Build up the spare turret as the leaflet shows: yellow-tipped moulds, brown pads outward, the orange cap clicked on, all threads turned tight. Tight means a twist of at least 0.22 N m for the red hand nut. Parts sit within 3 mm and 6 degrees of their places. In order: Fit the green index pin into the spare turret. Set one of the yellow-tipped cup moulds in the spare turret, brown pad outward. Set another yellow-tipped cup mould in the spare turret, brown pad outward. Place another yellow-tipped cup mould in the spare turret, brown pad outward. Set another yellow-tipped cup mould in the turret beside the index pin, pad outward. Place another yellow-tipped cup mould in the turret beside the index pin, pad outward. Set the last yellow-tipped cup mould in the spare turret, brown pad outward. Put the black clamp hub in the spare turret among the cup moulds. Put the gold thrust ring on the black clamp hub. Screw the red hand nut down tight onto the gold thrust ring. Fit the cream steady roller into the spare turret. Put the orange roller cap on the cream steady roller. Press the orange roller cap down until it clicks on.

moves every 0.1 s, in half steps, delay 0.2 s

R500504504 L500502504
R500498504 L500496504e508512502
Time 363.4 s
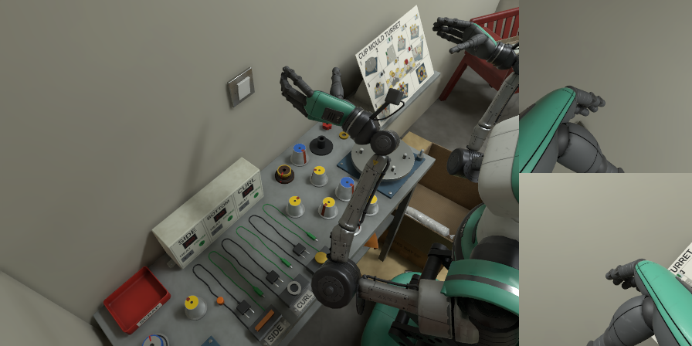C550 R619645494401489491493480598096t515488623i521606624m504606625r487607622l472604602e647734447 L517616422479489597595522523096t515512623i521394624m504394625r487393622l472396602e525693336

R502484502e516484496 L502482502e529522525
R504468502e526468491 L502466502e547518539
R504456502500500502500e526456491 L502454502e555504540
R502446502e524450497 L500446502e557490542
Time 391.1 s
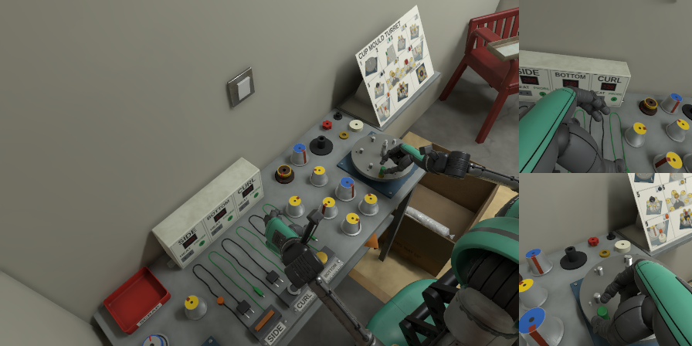C550 R579721438431573502498496600012t516528624i515566625m507544564r490543557l478541552e693716401 L500696373533571562588500453062t515491624i524413626m506415626r490460566l478461559e562708288

R576488562496484502500m499500502r500500504l501498504e585456539 L410538451500464502500t500501500i500501500r501500500
R588492569496482500500r500500502e601438545 L410538451500464502500r500500501
R592494573496482500500m500500502r500500502l501499503e605420541 L410538451498464500500r499500500
R590496571496482500500m500500502r500500502 L410540451498464500500
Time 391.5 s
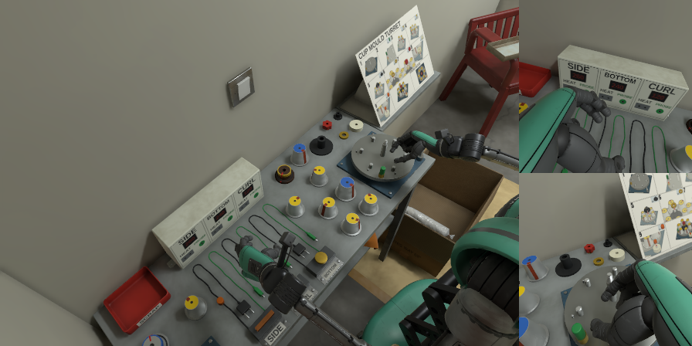C550 R589716446431572495490497599015t515526624i515568625m507543570r490541563l478540556e706710408 L480704361517571569597500476056t515488624i524416625m506417625r491460566l478461559e563709288

R582498565496484502500m500500502r500500502 L408540451500464502500
R572500558496486502500m500500502r500499501 L408542451500464500500
R555500544498490500500m500500502r500499501 L408540453500466500500
R537500533498494500500 L411540455498466502500
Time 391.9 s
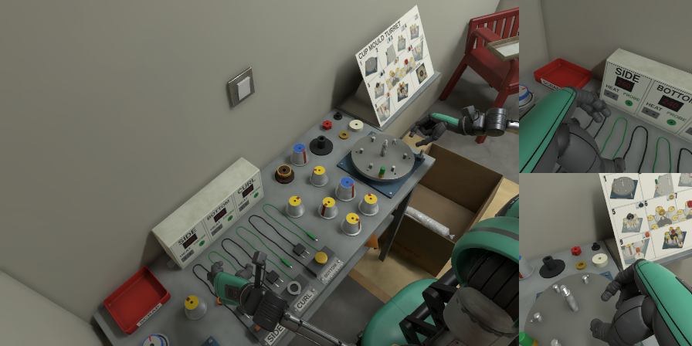C550 R608714460432571485477499597015t515525624i515568625m506543572r490541565l479539559e727691416 L460712350499571571600500501058t515489624i524417625m506417625r490460566l478461559e561709291

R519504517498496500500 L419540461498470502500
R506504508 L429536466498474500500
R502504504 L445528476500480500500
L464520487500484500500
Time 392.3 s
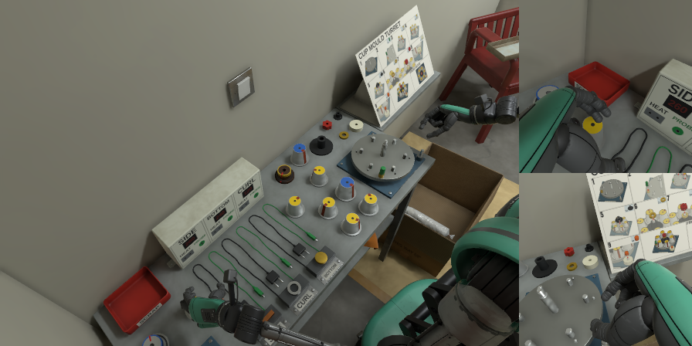C550 R616714466432571480472500596015t515525624i515568625m506543574r490540566l479539559e734679418 L441721339483571569597500524058t515489624i524417625m506417625r490460566l478461559e555708296

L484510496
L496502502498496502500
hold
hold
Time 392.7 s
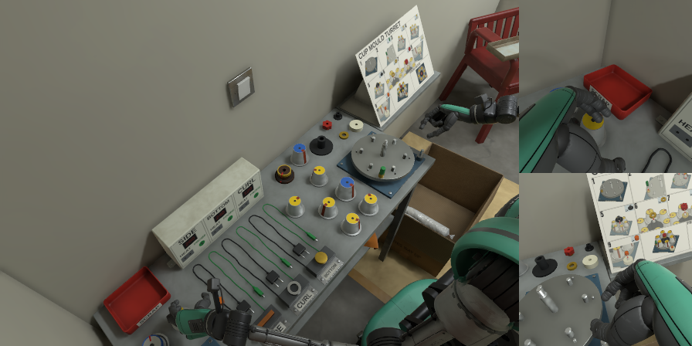C550 R617714466432571480472500596015t515525624i515568625m506543574r490540566l479539559e734678419 L432725335476571567594499535058t515489624i524417625m506417625r490460566l478461559e551706299

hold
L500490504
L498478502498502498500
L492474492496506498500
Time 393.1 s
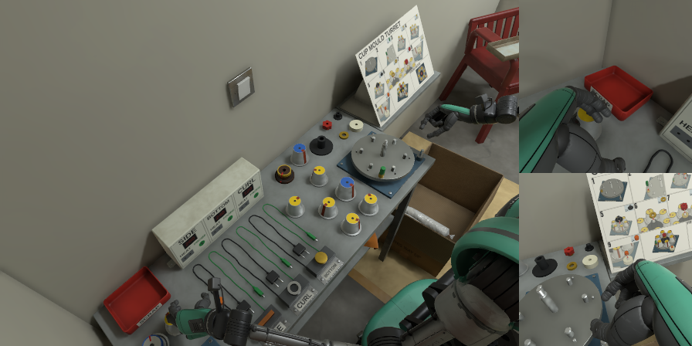C550 R617714466432571480472500596015t515525624i515568625m506543574r490540566l479539559e734678419 L432725335475571566594500535058t515489624i524417625m506417625r490460566l478461559e551706299

L483480481492512498500
L471490469488520496500
L463498461486524496500
L461506461486524496500
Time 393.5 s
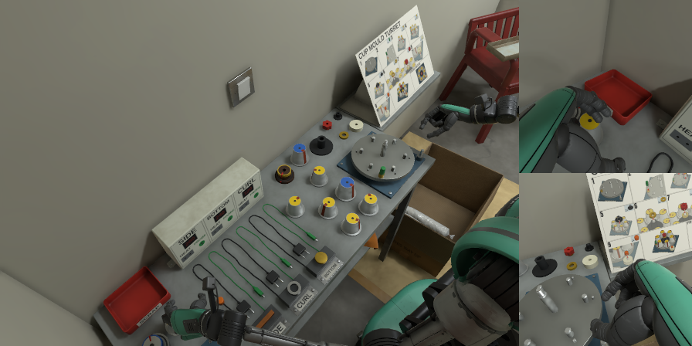C550 R617714466432571480472500596015t515525624i515568625m506543574r490540566l479539559e734678419 L431721333479573565595500531058t515489624i524417625m506417625r490460566l478461559e548703297

L465514467486520496500
L473516479488516498500
L484516491492510500500
L494510498
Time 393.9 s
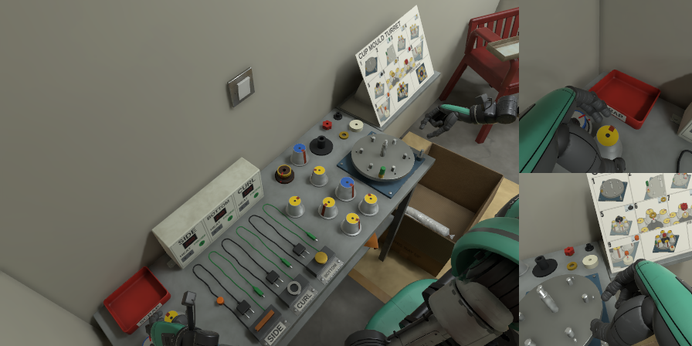C550 R616714466432571480472500596015t515525624i515568625m506543574r490540566l479539559e734678419 L423722324492580560599499515058t515489624i524417625m506417625r490460566l478461559e537691295

L500504502498500500500
L502500504498500500500
hold
hold
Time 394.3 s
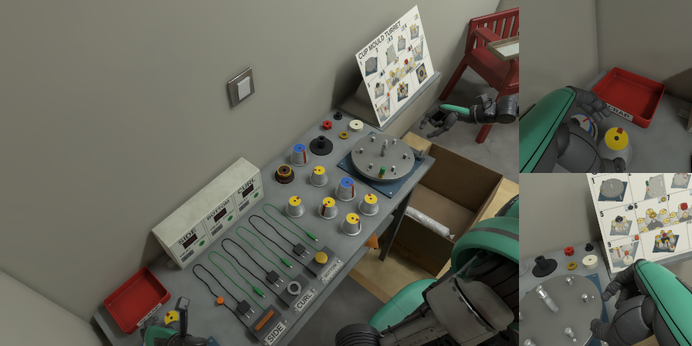C550 R617714466432571480472500596015t515525624i515568625m506543574r490540566l479539559e734678419 L421724322494582557599500510058t515489624i524417625m506417625r490460566l478461559e533688296

L502504506
L498510510
L496520514
L495526516
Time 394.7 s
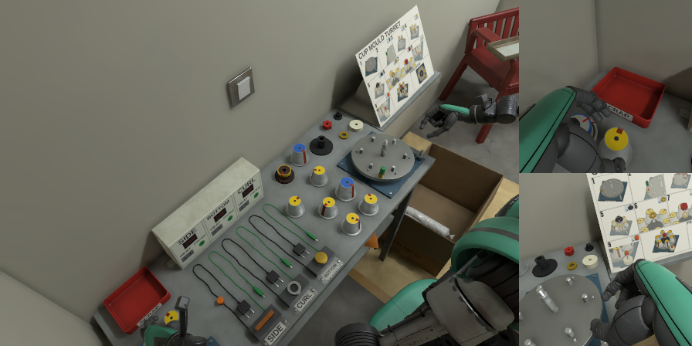C550 R617714466432571480472500596015t515525624i515568625m506543574r490540566l479539559e734678419 L420725322494582557600500510058t515489624i524417625m506417625r490460566l478461559e533687296

L496532516
L498530512t500497500i500503500m500503500
L502524508t500495500i500505500m500505500
L504516506i500505500m500505500
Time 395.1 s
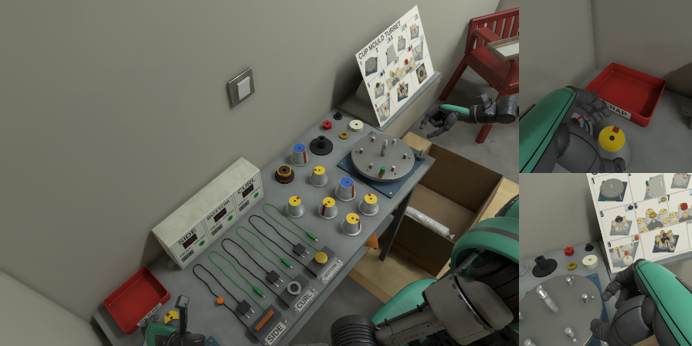C550 R616714466432571480472500596015t515525624i515568625m506543574r490540566l479539559e734678419 L419731325495582557600500510058t515489624i524417625m506417625r490460566l478461559e531686300

L504508504t500496500i500505500m500505500
Lt500496500i500505500m500505500
Lt500496500i500505500m500505500
Lt500496500i500505500m500505500
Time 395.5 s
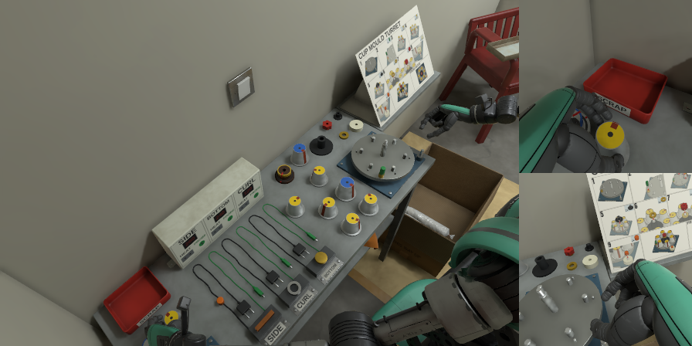C550 R617714466432571480472500596015t515525624i515568625m506543574r490540566l479539559e734678419 L418734325495582557600500510046t515484624i524423626m506423626r490460566l478461559e530686302

Lt500501500i500505500m500505500
Li500505500m500505500
Li500506500m500500499
Li500506500
Lt500493499i500503499m500504499
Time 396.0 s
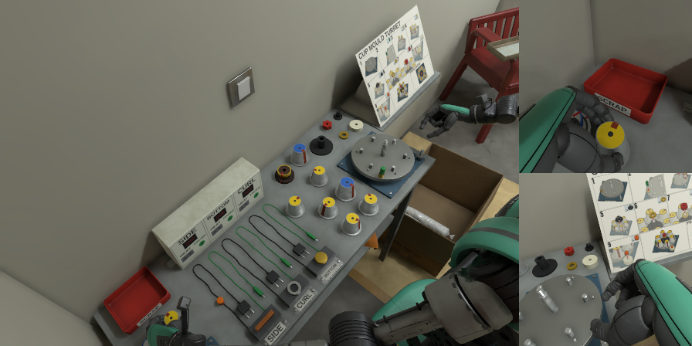C550 R617714466432571480472500596015t515525624i515568625m506543574r490540566l479539559e734678419 L418734325494582557600500510040t515484625i524430626m506429626r490460566l478461559e530686301

Lt501480497i499507498m500510498r500500498l501500498
Lt502469493i498512496m500515496r500500497
Lt503467491i498515495m500515495l501500497
Lt502476494i498512496m500511496r500500497
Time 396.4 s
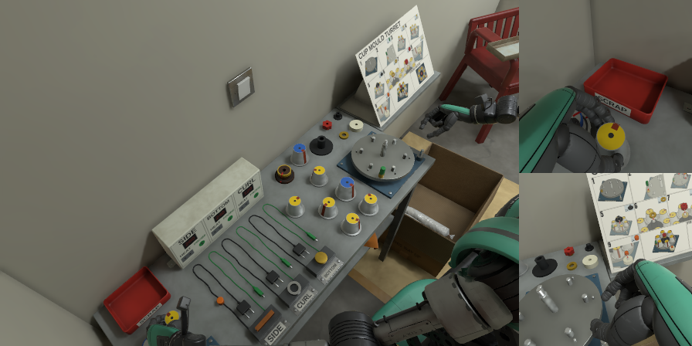C550 R617714466432571480472500596015t515525624i515568625m506543574r490540566l479539559e734678419 L418734325494582557600500510037t515483624i524432626m506431625r490460566l479461559e530686301

L506500502t502478495i499511497m499510497r500500497l501500498
Ll501500498
Lr500500497l500500498
hold
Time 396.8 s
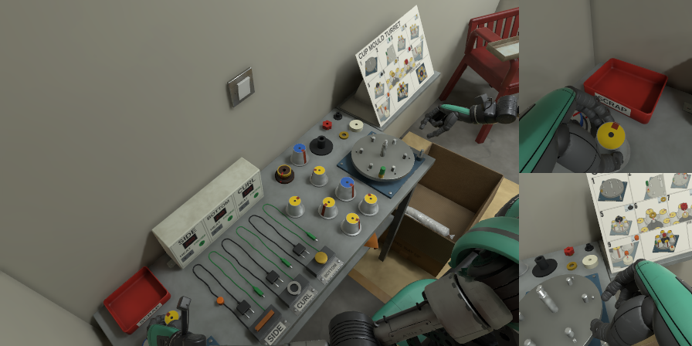C550 R617714466432571480472500596015t515525624i515568625m506543574r490540566l479539559e734678419 L418734325494582557600500510035t515482624i524432625m506431625r490460562l479461556e530686301

L504498502t501478495r500499497l500500498
L504490502
L504476502
L506456506500502500500t502477495m500511496r500499498l500499499
L510438510t503473493i498513496m500513495
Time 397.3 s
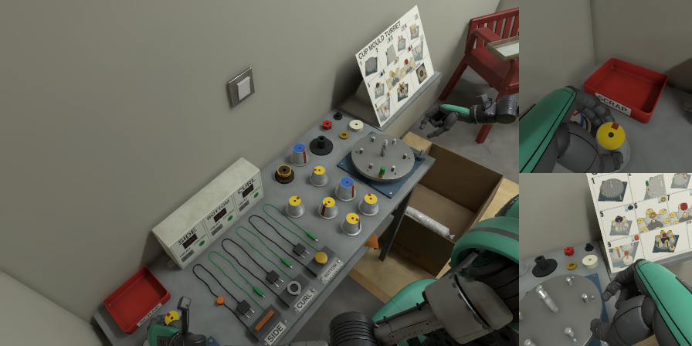C550 R617714466432571480472500596015t515525624i515568625m506543574r490540566l479539559e734678419 L419733325495582557600500510035t515482624i524432625m506431625r490459558l479461553e530686301

L527434525500504502500t503470492i498515496m500515495r500499499l500499499
L549442546500506502500t503469491i497515495m500515494r500499499l500499499
L570456566500508500500l500499499
L578466576500510498500r499499499l500499499
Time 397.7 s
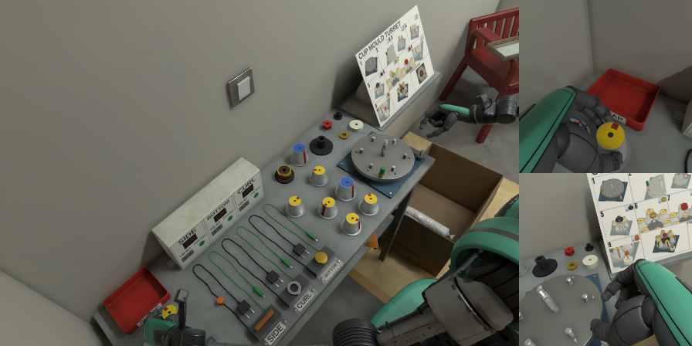C550 R616714466432571480472500596015t515525624i515568625m506543574r490540566l479539559e734678419 L420723327495582557600500508035t515482624i524432625m506431625r490459557l478460552e533688297

L583474579500510498500
L585480581500510500500
L587484583500510500500
L587486583500512498500
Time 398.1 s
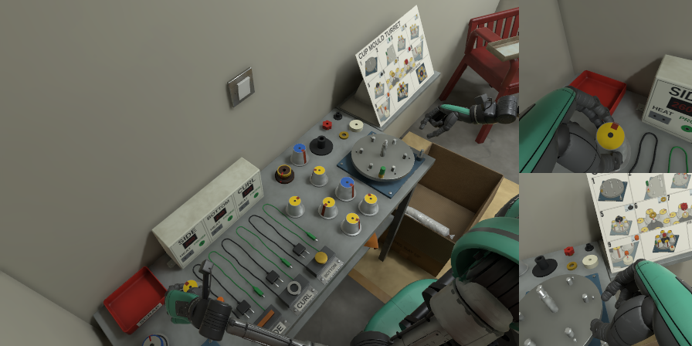C550 R616714466432571480472500596015t515525624i515568625m506543574r490540566l479539559e734678419 L436715341498582557600500503035t515482624i523432625m507431625r490458556l478458551e541697294

L585488583500512498500
L585492585502510500500
L585494585502510500500
L585496583500512498500e520516503
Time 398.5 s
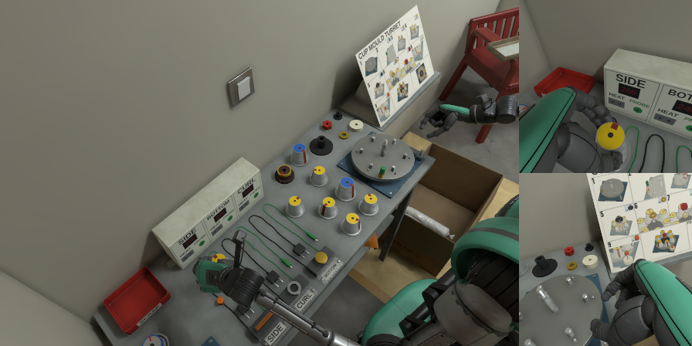C550 R616714466432571480472500596015t515525624i515568625m506543574r490540566l479539559e734678419 L454712358503583556600500495035t515482624i523432625m507431625r489458556l478458551e549703295

L585494583500512498500
L585496583500510498500
L583496583500510500500
L585498583500512500500
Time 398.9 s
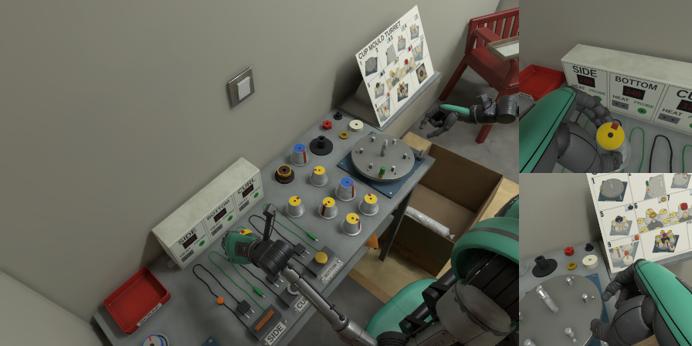C550 R616714466432571480472500596015t515525624i515568625m506543574r490540566l479539559e734678419 L472711375507582556599500488035t515482624i523432625m506431625r489458556l478458551e553707297

L585498585500512500500
L585500585500510500500
L583500583500510498500
L585502583502510498500
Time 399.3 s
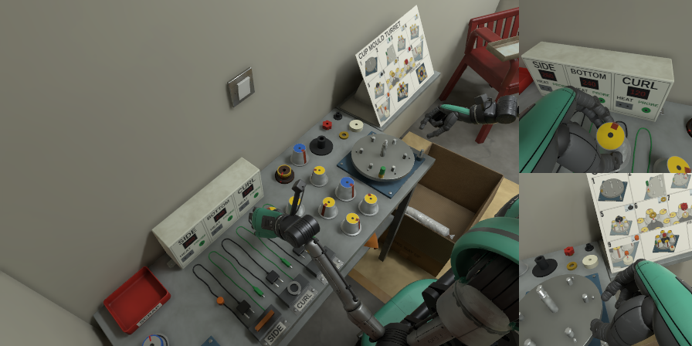C550 R616714466432571480472500596015t515525624i515568625m506543574r490540566l479539559e734678419 L489710392511582556598500481035t515482624i523432625m506431625r489458556l478458551e556710303

L585502583502510500500
L585502583500512500500
L585502583500512498500
L585504583500510498500
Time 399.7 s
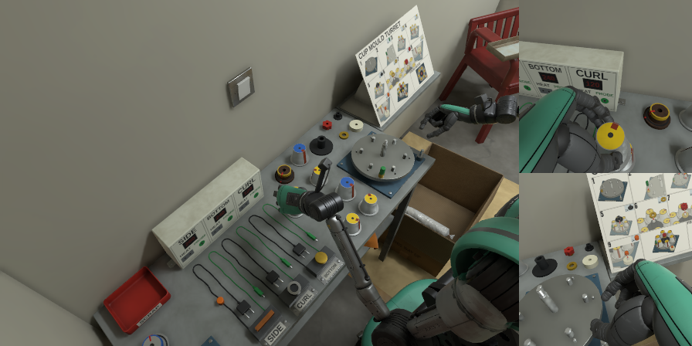C550 R616714466432571480472500596015t515525624i515568625m506543574r490540566l479539559e734678419 L507711409515582555597500474035t515482624i523432625m507431625r489458556l478458551e559713312

L585504583500510500500t504469491m499515494r500499500
L585504583500510500500
L585506581500510500500e511498540
L585506583500510500500e493490534
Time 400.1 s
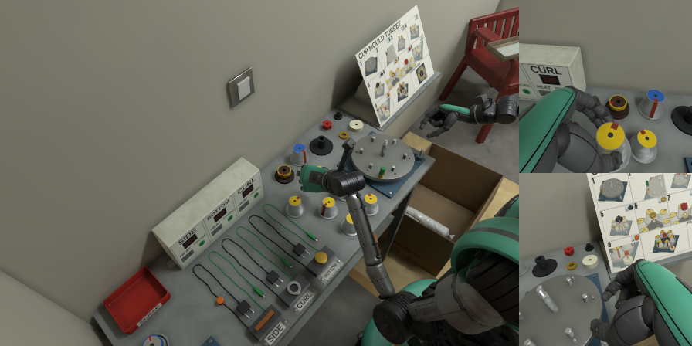C550 R616714466432571480472500596015t515525624i515568625m506543574r490540566l479539559e734678419 L525711426519582554594500467035t515482624i523432625m506431625r489457556l478458551e563714323

L585506583502510500500e479484533
L585506583502510498500e467476535
L585508581500510498500e461468541
L585508581500510498500e461462547
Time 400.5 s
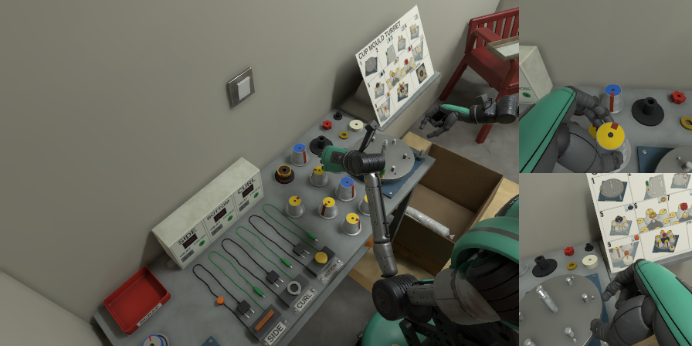C550 R617714466432571480472500596015t515525624i515568625m506543574r490540566l479539559e734678419 L543712443522582552592500460035t515482624i523432625m506431625r490457556l478458551e563712334

L585510581500510498500e470458553
L585510581500510500500e488462556
L578512578500508500500e514474554
L572514570500508498500e529486547
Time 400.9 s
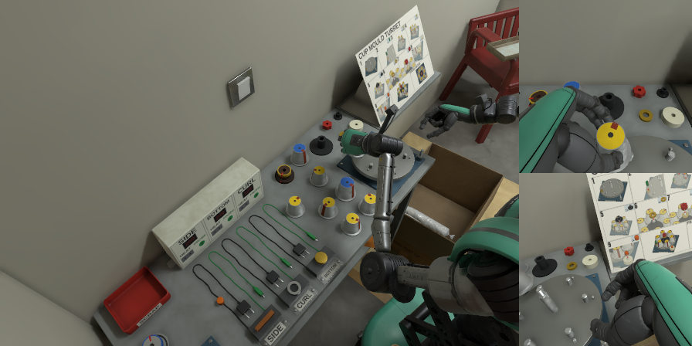C550 R616714466432571480472500596015t515525624i515568625m506543574r490540566l479539559e734678419 L560714460526582550589500454035t516482624i523432625m506431625r490457556l478458551e557704347

L558514556500506498500e529492533
L539514541502506498500e519496517
L521512525e506500504
L508506512
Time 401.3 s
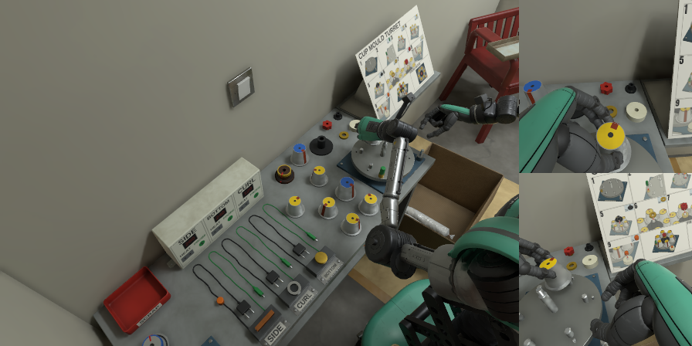C550 R617714466432571480472500596015t515525624i515568625m506543574r490540566l479539559e734679419 L575716474529582549586500449035t516482624i523432625m506431625r490457556l478458551e563699359

L502502506500500500500
hold
Lt502469491i499514496
hold
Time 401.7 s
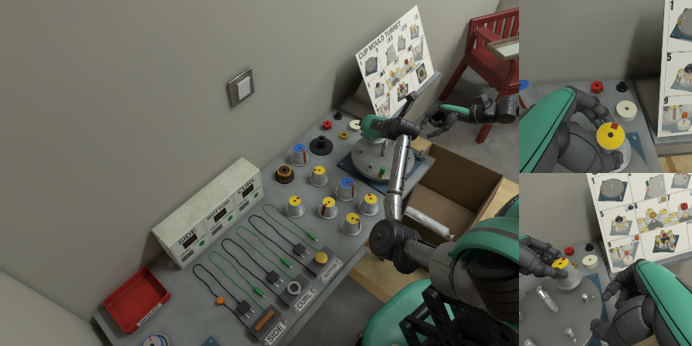C550 R616714466432571480472500596015t515525624i515568625m506543574r490540566l479539559e734678419 L578718476530582549585500448035t516482624i523432625m506431625r490457556l478458551e565698361

hold
L498504504
hold
hold
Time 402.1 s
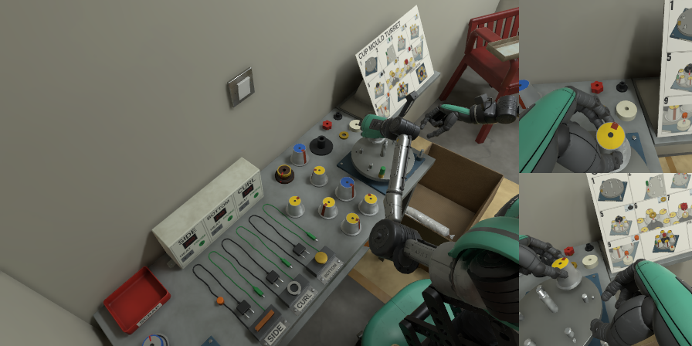C550 R617714466432571480472500596015t515525624i515568625m506543574r490540566l479539559e734678419 L578718477530582549585500448035t515482624i524432625m506431625r490457556l478458551e565698361

hold
L498502504
L496502504498500502500
L494502504
L494502506498502504500
L496504506
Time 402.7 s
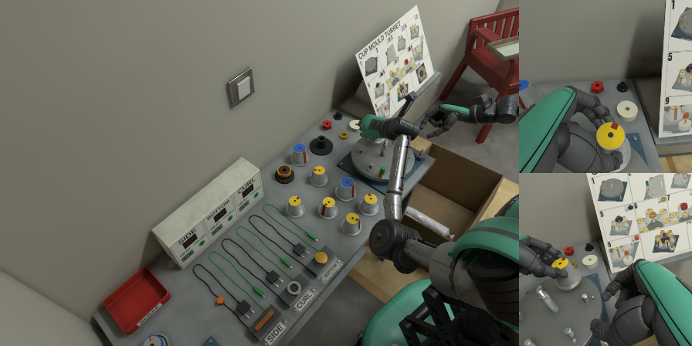C550 R617714466432571480472500596015t515525624i515568625m506543574r490540566l479539559e734678419 L577718477530582548585500448035t515481624i524432625m506431625r490457556l478458551e565698361

L498508504498500502500
L500512504
L500514504
L500514504
